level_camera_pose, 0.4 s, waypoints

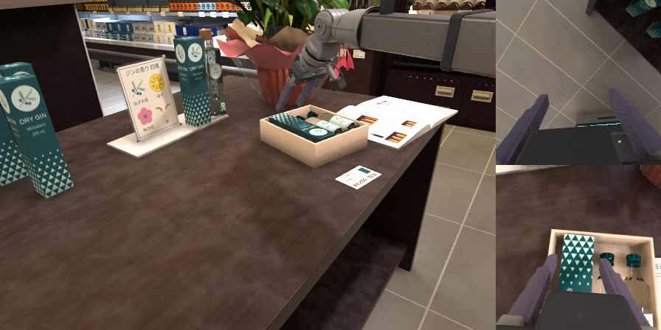R 93 286 856, -31 83 47, 83 0 55, 56. L -201 327 -291, 0 100 0, -10 0 99, 80. Camera 397, -3 47 88, 100 5 0
R523572464469583547583500555056 L450582177500600500490500599080

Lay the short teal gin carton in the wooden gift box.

R523570464469583547583500555056 L450579177500600500490500599080
